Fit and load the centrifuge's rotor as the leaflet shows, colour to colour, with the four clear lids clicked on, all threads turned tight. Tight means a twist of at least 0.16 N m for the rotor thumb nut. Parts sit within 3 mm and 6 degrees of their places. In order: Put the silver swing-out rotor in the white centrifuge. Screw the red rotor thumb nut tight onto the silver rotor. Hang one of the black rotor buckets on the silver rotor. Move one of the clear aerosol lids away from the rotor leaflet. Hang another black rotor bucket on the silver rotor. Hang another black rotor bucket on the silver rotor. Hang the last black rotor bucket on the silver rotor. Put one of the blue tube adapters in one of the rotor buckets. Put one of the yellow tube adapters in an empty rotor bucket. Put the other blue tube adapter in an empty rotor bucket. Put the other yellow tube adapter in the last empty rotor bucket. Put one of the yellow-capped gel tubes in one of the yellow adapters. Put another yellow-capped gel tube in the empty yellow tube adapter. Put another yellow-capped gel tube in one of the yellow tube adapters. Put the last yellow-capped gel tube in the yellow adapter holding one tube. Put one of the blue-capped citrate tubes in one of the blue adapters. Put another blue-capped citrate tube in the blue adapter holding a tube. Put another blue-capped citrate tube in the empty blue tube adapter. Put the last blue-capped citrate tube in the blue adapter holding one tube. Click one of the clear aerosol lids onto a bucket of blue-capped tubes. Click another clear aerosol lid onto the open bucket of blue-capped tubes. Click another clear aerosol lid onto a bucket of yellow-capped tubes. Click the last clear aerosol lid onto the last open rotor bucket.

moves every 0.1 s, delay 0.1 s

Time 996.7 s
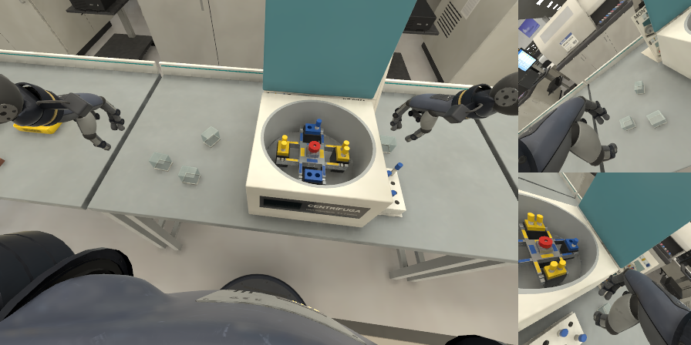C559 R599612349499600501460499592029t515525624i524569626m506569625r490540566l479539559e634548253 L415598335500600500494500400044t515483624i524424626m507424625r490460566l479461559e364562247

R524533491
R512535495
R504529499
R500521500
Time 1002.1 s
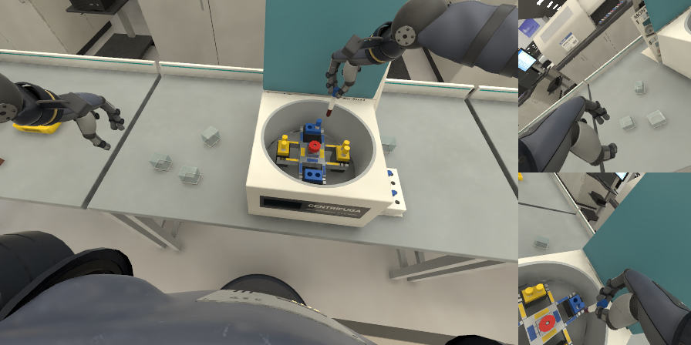C559 R547594368500600499461500592008t515534624i524556625m507559625r490542556l478542551e610536286 L415598335500600500494500400044t515483624i524424626m507424625r490460566l479461559e365562247

R490526504501501500500i499494498e491510509
R497521501t501510497i499495498m500495498e496506504
R500512499t501508498i499496499
R501506499
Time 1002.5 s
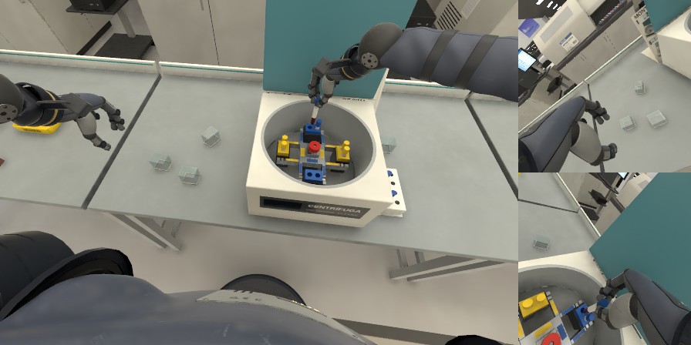C559 R541605371500600500462500592007t515535624i524556625m506558625r490543556l478542550e604540291 L415598334500600500494500400044t515483624i524424626m507424625r490460566l479461559e364562247

hold
Rm500496498
R500499500
hold
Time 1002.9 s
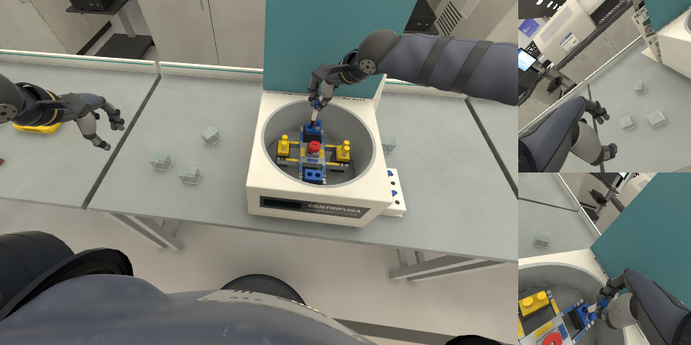C559 R541606371500600500462500592008t515534624i524556625m506558625r490543556l478542550e605541291 L415598334500600500494500400044t515483624i524424626m507424625r490460566l479461559e365562247

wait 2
R500500500
R499502501
R499504502501500501500
R499504502
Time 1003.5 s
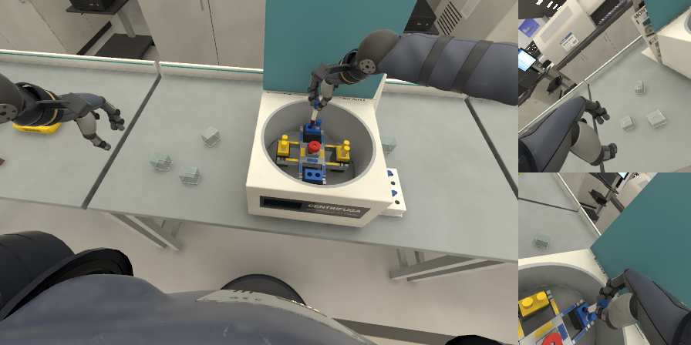C559 R541606371500600500462500592008t515534624i524556625m506559625r490543556l478542550e604541291 L415598334500600500494500400044t515483624i524424626m507424625r490460566l479461559e364562247

R500504502501500501500
R500504501
R500505500
R500505500
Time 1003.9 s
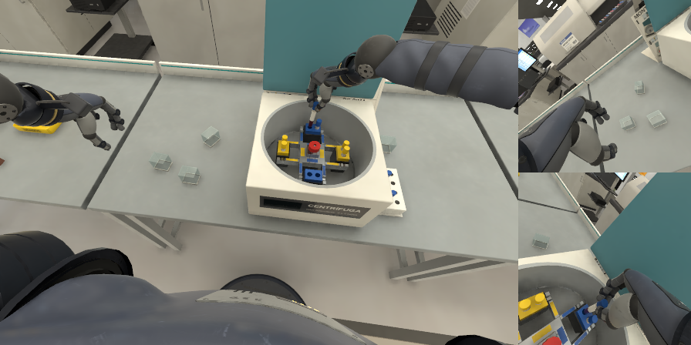C559 R540608372498600502462498592008t515534624i524556625m506559625r490543556l478542550e604542292 L415598334500600500494500400044t515483624i524424626m507424625r490460566l479461559e364562247

R500506500
R500506500
R500505500
R500505499
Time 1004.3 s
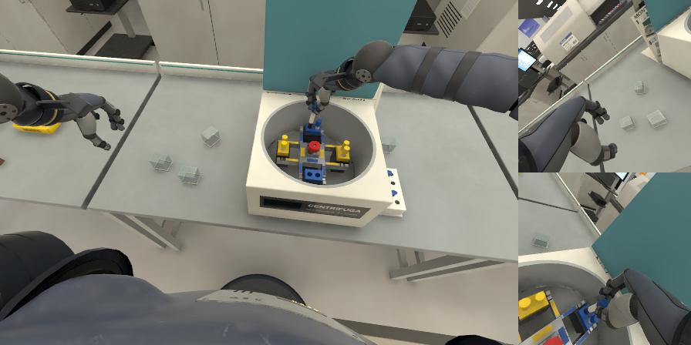C559 R540611372498600502462498592008t515534624i524556625m506559625r490543556l478542550e604544292 L415598334500600500494500400044t515483624i524424626m507424625r490460566l479461559e365562247

R500506499
R500506500
R500505500
R500505500
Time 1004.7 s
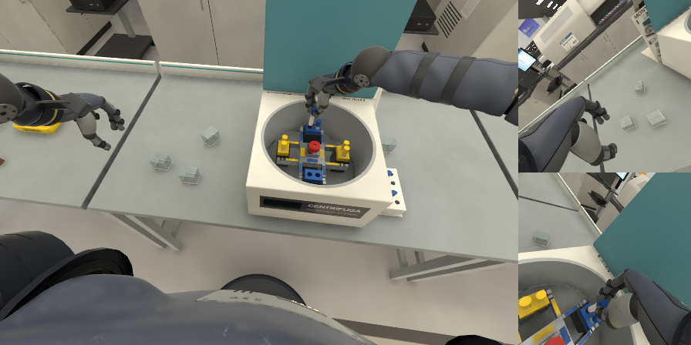C559 R540613372498600502462498592008t515534624i524556625m506559625r490543556l478542550e604545292 L415598334500600500494500400044t515483624i524424626m507424625r490460566l479461559e365562247

R500505500
R500505500
R500506499
R501506499
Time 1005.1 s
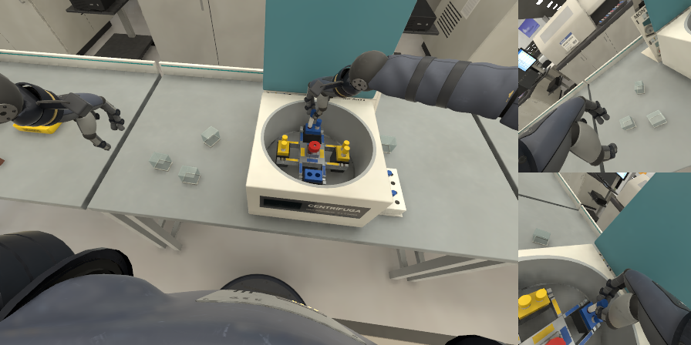C559 R540616372498600502462498592008t515534624i524556625m506559625r490543556l478542550e604547292 L415598334500600500494500400044t515483624i524424626m507424625r490460566l479461559e365562247

R501505500
R500505500
R500505500
R500505500
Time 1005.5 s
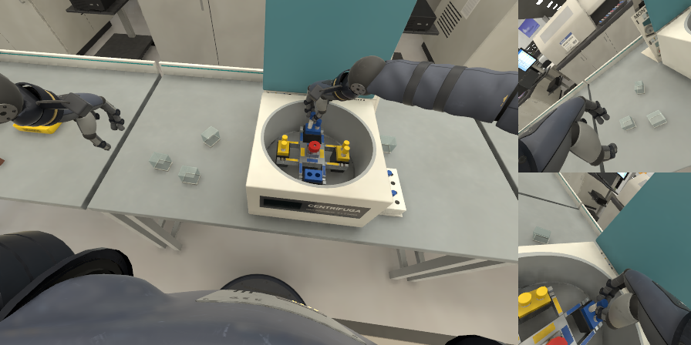C559 R540618372498600502462498592008t515534624i524556625m506559625r490543556l478542550e604548292 L415598334500600500494500400044t515483624i524424626m507424625r490460566l479461559e364562247

R500505500
R500506500
R500506500
R500505500
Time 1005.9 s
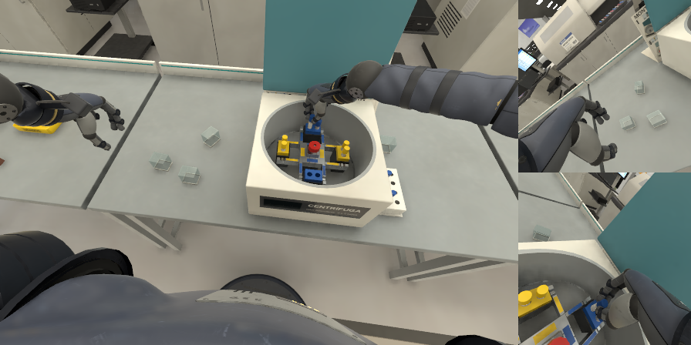C559 R540620372498600502462498592008t515534624i524556625m506559625r490543556l478542550e604549293 L415598334500600500494500400044t515483624i524424626m507424625r490460566l479461559e365562247

R501505500e498499501
R501505500
R500505500
R500506499
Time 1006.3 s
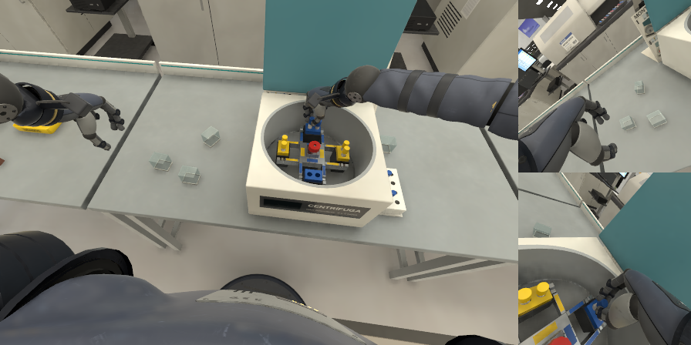C559 R540623372498600502462498592008t515534624i524556625m506559625r490543556l478542550e603550293 L415598334500600500494500400044t515483624i524424626m507424625r490460566l479461559e365562247

R500504500
hold
Rt501510497i499495498m500495498
Rt501512496i499494498
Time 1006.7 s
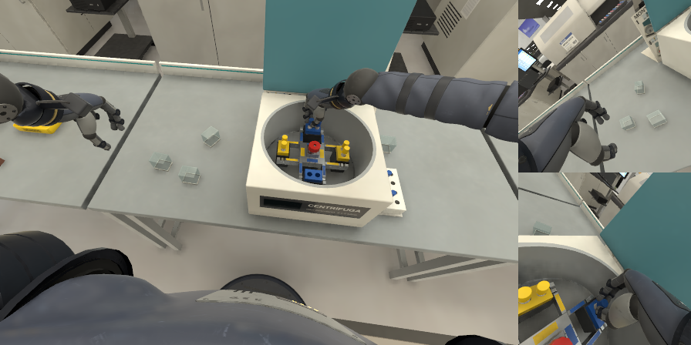C559 R540624372498600502462498592008t515534624i524556625m506558625r490543556l478542550e603551293 L415598335500600500494500400044t515483624i524424626m507424625r490460566l479461559e365562247

Rt501513496m500494498
R500501499t500506498i499497499m500497499
R500499499t500499500i499500500m499500500
R500498500t500498500i500502500m500501500
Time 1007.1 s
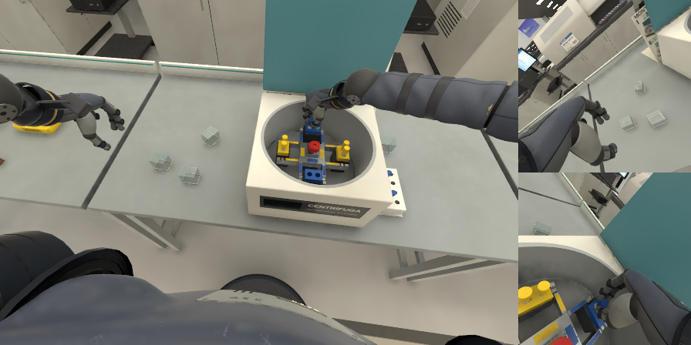C559 R540624372498600502462498592008t515534624i524556625m506559625r490543556l478542550e603551293 L415598335500600500494500400044t515483624i524424626m507424625r490460566l479461559e365562247

R500497500t500497500i500503500m500503500
R500492500t500497500i500504500m500504500
R500484500t500493500i500510500m500508500r500499502l500499501
R506478496500501500500i500510500m500507500r500498506l501498505
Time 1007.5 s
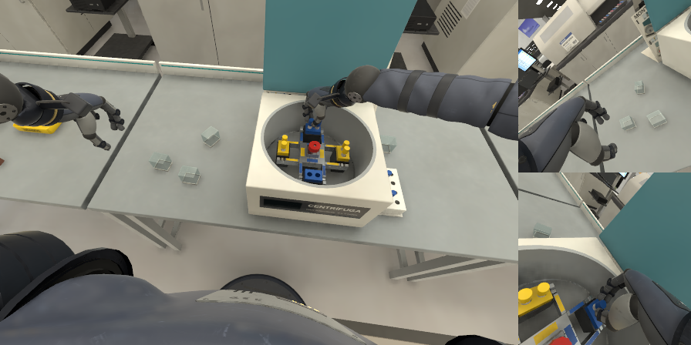C559 R540620372498600502462498592019t515529624i523562625m506564625r490542556l478542551e603549293 L415598334500600500494500400044t515483624i524424626m507424625r490460566l479461559e364562247

R515475489500504500500i500507500r500499504l500499504
R524473482500507500500r500499503l501498504
R530472477499508500500r500499505l501499504e526479475
R534474474499506500500l501499504
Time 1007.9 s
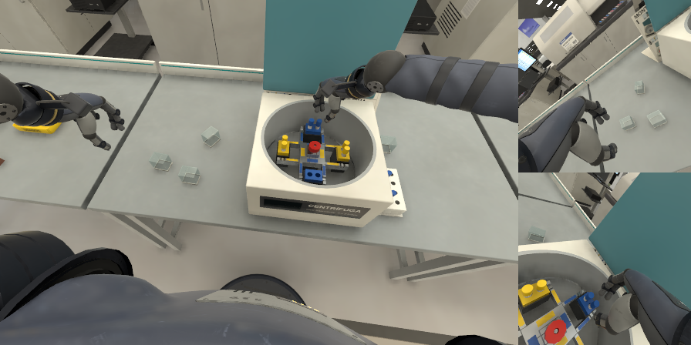C559 R548610366498600502468497595028t515525624i524569625m506568625r490541561l478539555e610544287 L415598334500600500494500400044t515483624i524424626m507424625r490460566l479461559e365562247

R536479472499502500500r500500504
R538485470499496499500
R539491469499490499500l500500501
R539495469499487500500e526501458
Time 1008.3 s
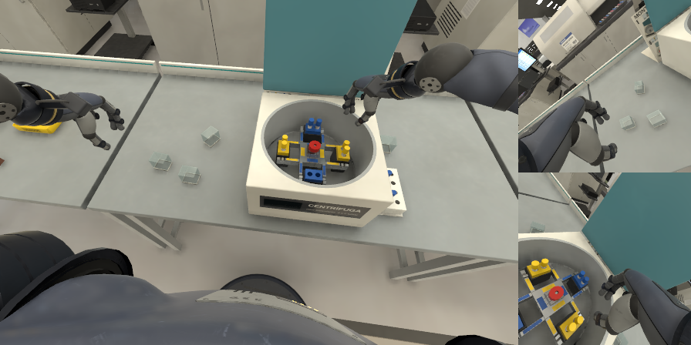C559 R566602352499600501465499594029t515525624i524569625m506569625r490540566l479539559e626539268 L415598334500600500494500400044t515483624i524424626m507424625r490460566l479461559e365562247

R538499469499486500500
R537504468500487500500
R536510467500491500500
R533515467499497499500
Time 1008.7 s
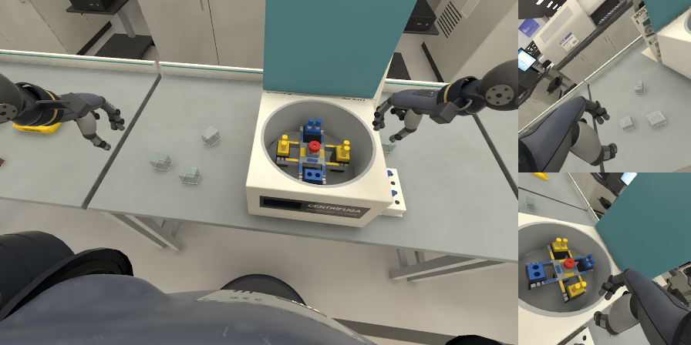C559 R581603340499600501450498587029t515525624i524569625m506569625r490540566l479539559e633542254 L415598335500600500494500400044t515483624i524424626m507424625r490460566l479461559e365562247

R529521466499503499500
R526528468499508500500
R522535472499509500500
R515538480499507499500
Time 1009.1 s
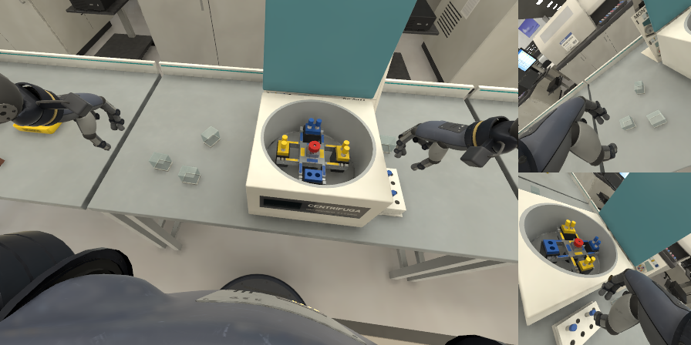C559 R593613326499600500456499590029t515525624i524569625m506569625r490540566l479539559e638547236 L415598335500600500494500400044t515483624i524424626m507424625r490460566l479461559e364562247

R507538490500504499500e501506497
R502534497e500504506
R500527500e499503509
R500517500
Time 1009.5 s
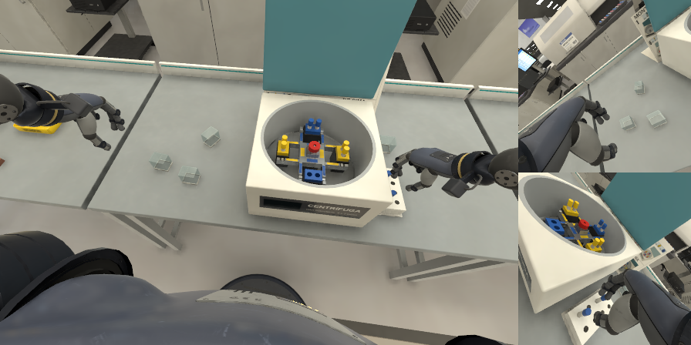C559 R596629321500600500461500592029t515525624i524569625m506569625r490540566l479539559e638550232 L415598334500600500494500400044t515483624i524424626m507424625r490460566l479461559e364562247

R500508500
hold
R500500500
R500500500
hold
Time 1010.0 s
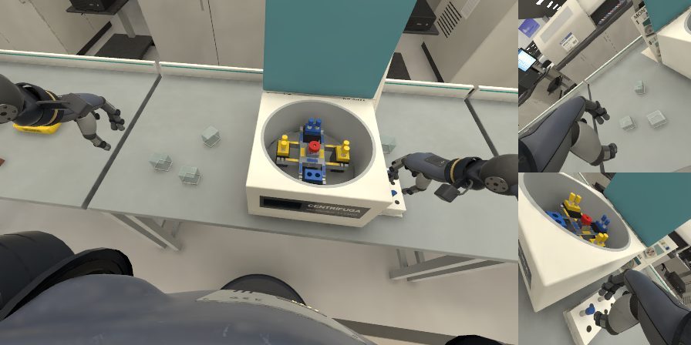C559 R596632321500600500460500592029t515525624i523569625m506569625r490540566l479539559e638551234 L415598334500600500494500400044t515483624i524424626m507424625r490460566l479461559e364562247

hold
R501512497500501500500
R502524495
R502525496
R501519499500500501500
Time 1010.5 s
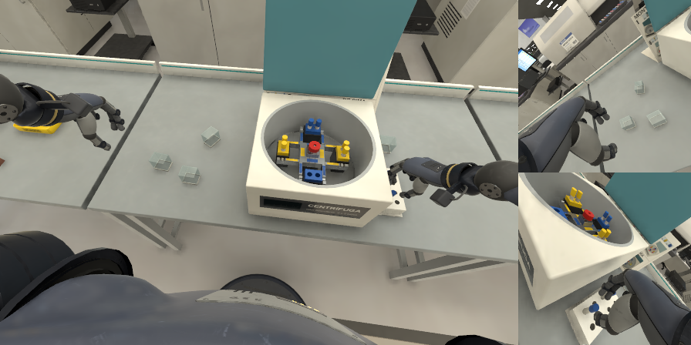C559 R596637320500600500461500592029t515525624i524569625m506569625r490540566l479539559e638553235 L415598335500600500494500400044t515483624i524424626m507424625r490460566l479461559e365562247

R500511500
R499504500
R500501500
hold
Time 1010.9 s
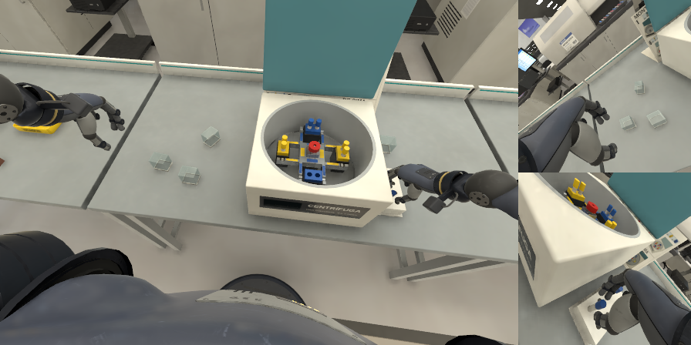C559 R596643320499600500461500592029t515525624i524569625m506569625r490540566l479539559e638554237 L415598334500600500494500400044t515483624i524424626m507424625r490460566l479461559e364562247

hold
hold
R499501499500500499500t500508500i500491500m500491500
R499502499t500511500i500488500m500488500
Rt500504500i500496500m500498500
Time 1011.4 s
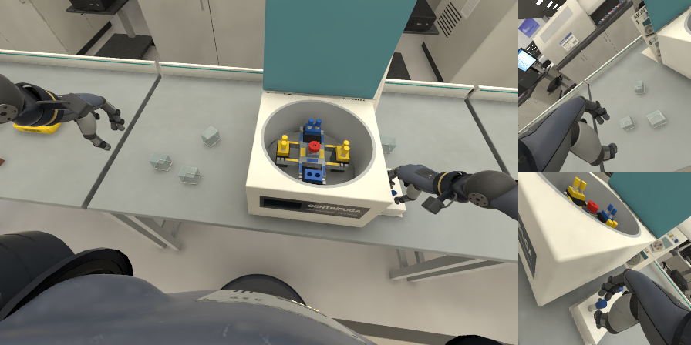C559 R596643320500600500461500592020t515529624i524564626m506564626r490540566l479539559e638555237 L415598334500600500494500400044t515483624i524424626m507424625r490460566l479461559e364562247

Rt501505499i500497499m500497499r500500499l500500499
Rt501510497i499496498m500495497r500500497l501500498
Rt501513496i499493498m500492497l501500497
Rr500500497
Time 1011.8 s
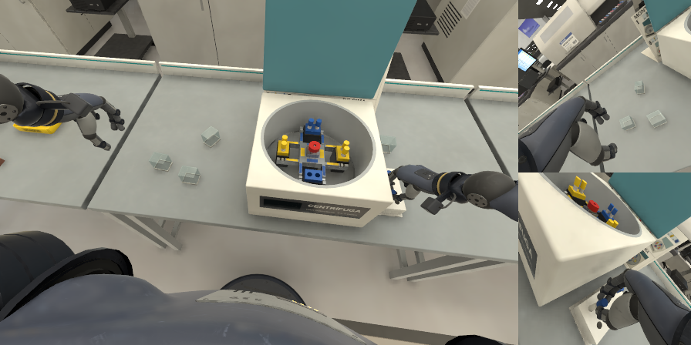C559 R596644320500600500461500592009t515535624i523559625m506560625r490540564l479539558e638555237 L415598334500600500494500400044t515483624i524424626m507424625r490460566l479461559e364562247

Rr500500497l501500497
Rr500500497
Rr500500497l500500498
R500499500r500500497l500500498
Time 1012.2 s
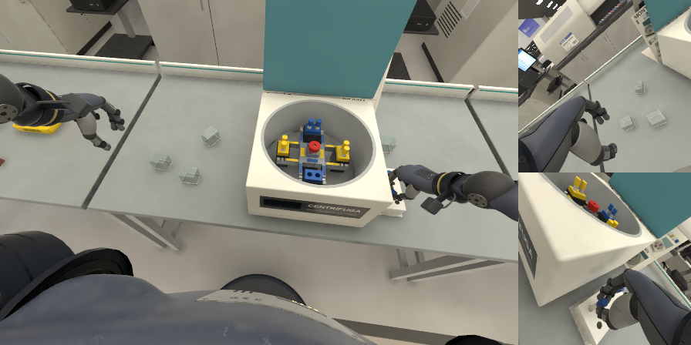C559 R596644320500600500461500592008t515536623i524558625m506559625r490540560l480539555e638555237 L415598334500600500494500400044t515483624i524424626m507424625r490460566l479461559e364562247

R500491500
R500482500r500501498l500501498
R500477500
R500474500
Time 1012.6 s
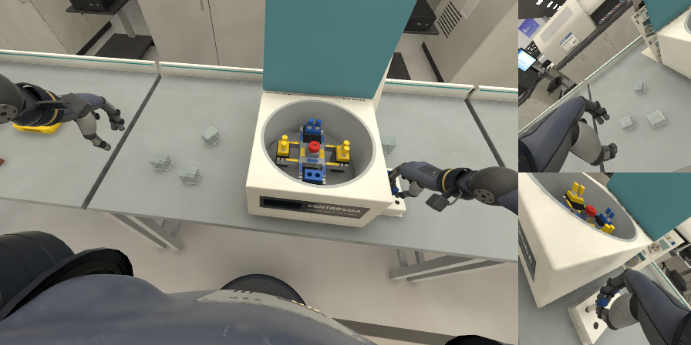C559 R596639320500600500461500592008t515536623i524558625m506559625r491541558l479540552e638554235 L415598334500600500494500400044t515483624i524424626m507424625r490460566l479461559e364562247

R499467500499500500500r499501499l500501499
R500460500
R499453500
R498449500r500501499l500501499
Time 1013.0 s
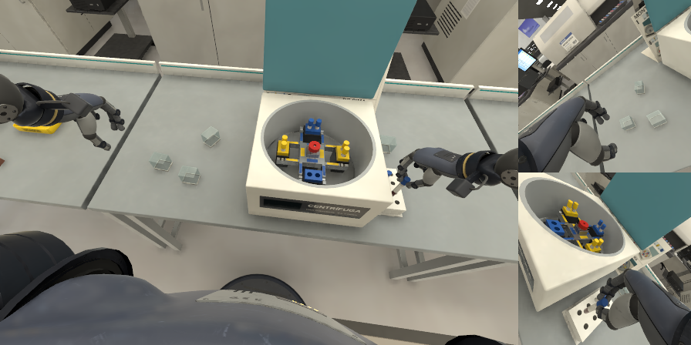C559 R596623320501600500462500592008t515536623i524558625m506559625r490541557l478541551e639551230 L415598334500600500494500400044t515483624i524424626m507424625r490460566l479461559e364562247

R495447500t501511496
R489448501500499500500i499494498r500502499l500501500e499489499
R479454502500497500500m499493498e499486508
R468461503500496500500t501511497
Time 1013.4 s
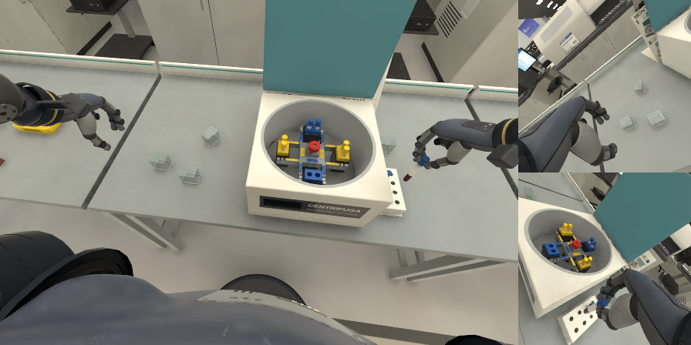C559 R593600320501600500460500592008t515536623i524558625m506559625r490543556l478542551e639547227 L415598335500600500494500400044t515483624i524424626m507424625r490460566l479461559e364562247

R458470504499495500500
R452480505499494500500t500507498i499497499m500496498
R449490506500494500500
R448499507500494501500e489485540
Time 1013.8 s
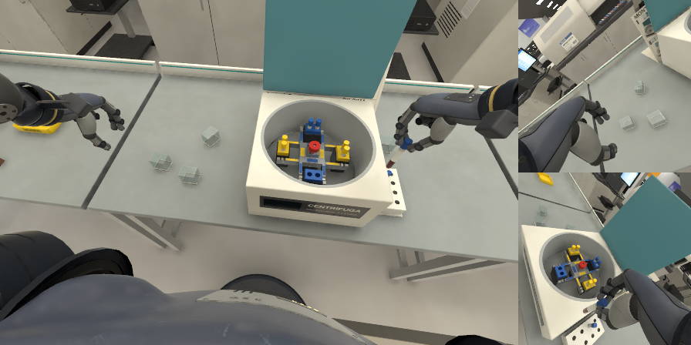C559 R574588322501600500453501588008t515535624i523558625m506559625r490543556l478542551e637541238 L415598334500600500494500400044t515483624i524424626m507424625r490460566l479461559e364562247

R448507507500496501500e485486543
R449511508e481489546
R449514509500505500500
R451516509500510500500
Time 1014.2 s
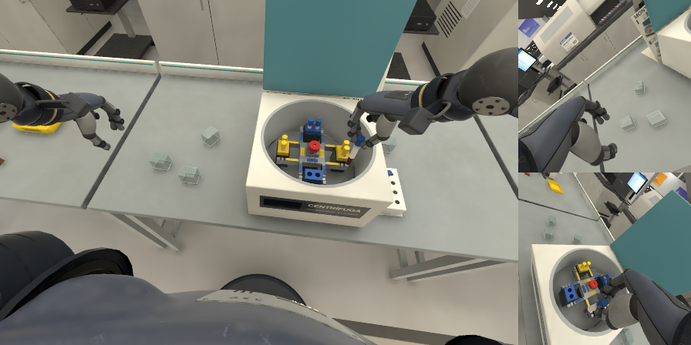C559 R551591325501600499450501587008t515535624i523558625m506559625r490543556l478542551e631535257 L415598334500600500494500400044t515483624i524424626m507424625r490460566l479461559e364562247

R460520508501510500500t501509498i499496499m500495498
R471525506501508501500
R485525502501505501500
R496521500t501509497e494511509
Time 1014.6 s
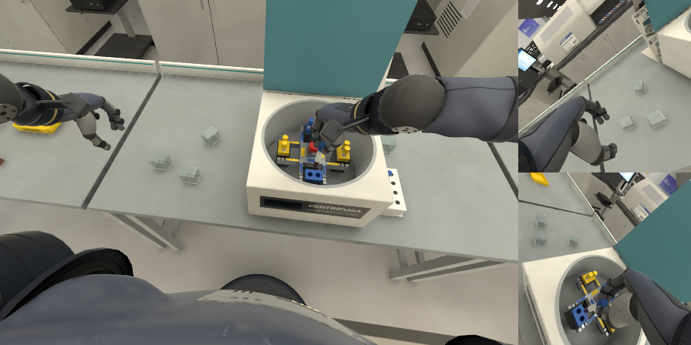C559 R536601328500600499462501592008t515535624i523558625m506559625r490543556l478542551e620536276 L415598334500600500494500400044t515483624i524424626m507424625r490460566l479461559e365562247

R501513499500501500500t501510496i500495498e498504503
R501506500m500494497
Ri499495498
R500500500
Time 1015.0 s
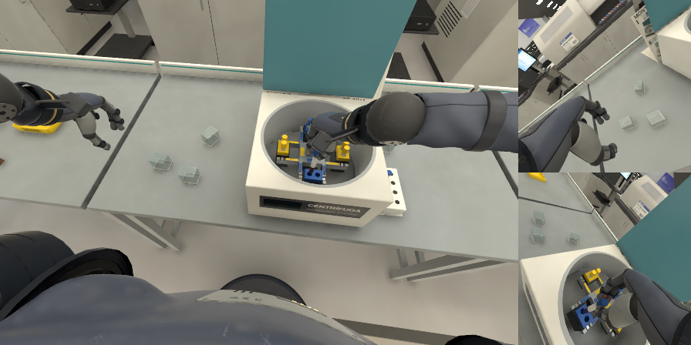C559 R535606328500600500463500593008t515536623i524558625m506559625r490543556l478542551e618539278 L415598334500600500494500400044t515483624i524424626m507424625r490460566l479461559e364562247

hold
hold
hold
hold
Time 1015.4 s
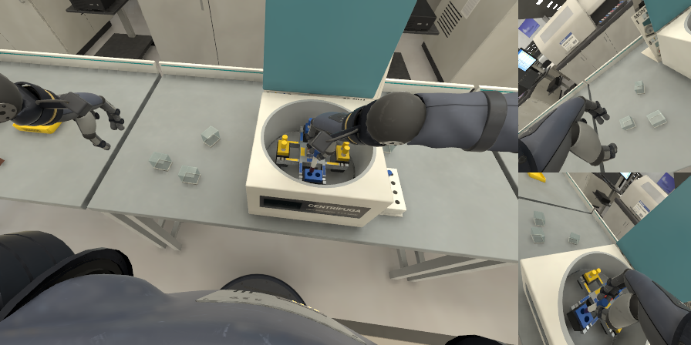C559 R535606328500600500463500593008t515535623i523558625m506559625r490543556l478542551e618539278 L415598334500600500494500400044t515483624i524424626m507424625r490460566l479461559e364562247

R500501499501500501500
R501503498502500501500
R501504497502500501500
R501504498502500501500
R500504499
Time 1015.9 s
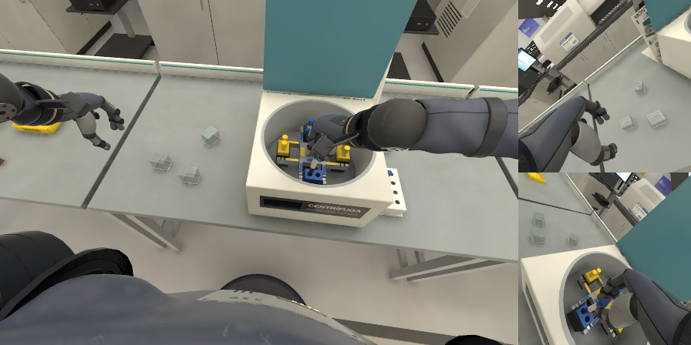C559 R535607328499600502463498593008t515535623i523558625m506559625r490543556l478542551e620541277 L415598334500600500494500400044t515483624i524424626m507424625r490460566l479461559e364562247

R500505499
R500506500
R500506500
R500505500
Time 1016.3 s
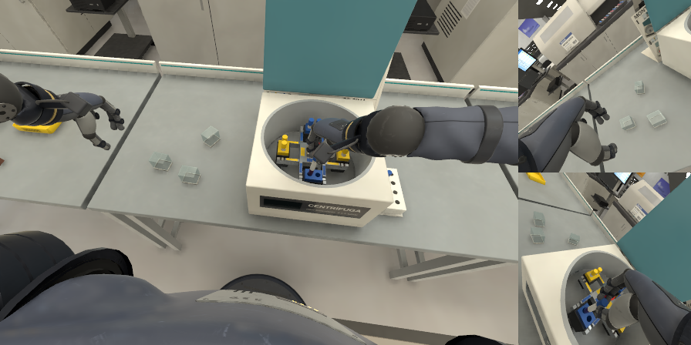C559 R535609328499600503463497593008t515535623i523558625m506559625r490543556l478542551e620542277 L415598334500600500494500400044t515483624i524424626m507424625r490460566l479461559e365562247

R500505500
R500505500
R500505500
R500505500
